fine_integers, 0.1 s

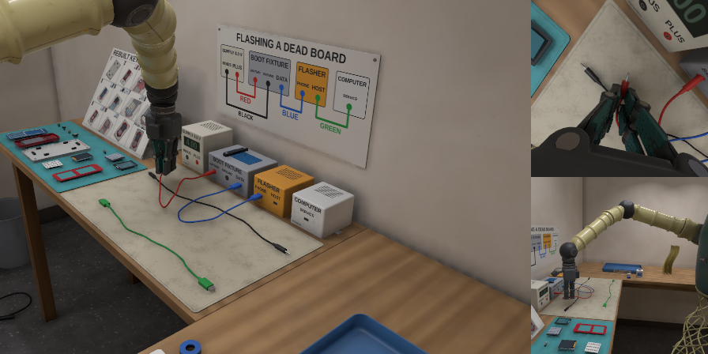R 880 -46 856, 1 1 -100, 27 -96 -1, 10. Camera 73 -952 1371, 74 53 -41, 59 -80 4
87996,-4587,85645,-31037,-4280,-102,959

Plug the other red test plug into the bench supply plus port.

87534,-3426,85415,-31338,80,-116,0
